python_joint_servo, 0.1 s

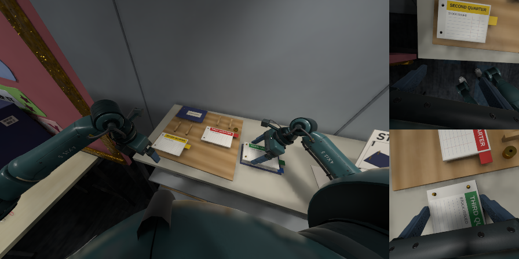R joints -6 48 11 109 -107 86 -50, 391 -357 36, 24 41 -88, 86 -52 -1, 104. L joints 56 35 -58 117 -117 100 28, 423 105 123, 16 -13 -98, -65 -76 0, 110. Torso joints 390. Base. Camera 109 -17 521, 70 -15 -70, -21 -98 0
right.servo_j([-0.108, 0.845, 0.184, 1.894, -1.873, 1.500, -0.868])
right.gripper.move(0.104)
left.servo_j([0.984, 0.609, -1.019, 2.034, -2.041, 1.749, 0.488])
left.gripper.move(0.110)
torso.move(0.390)
base.move(0.000, 0.000, 0.000)

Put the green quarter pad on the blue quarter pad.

right.servo_j([-0.112, 0.839, 0.176, 1.885, -1.881, 1.489, -0.878])
right.gripper.move(0.095)
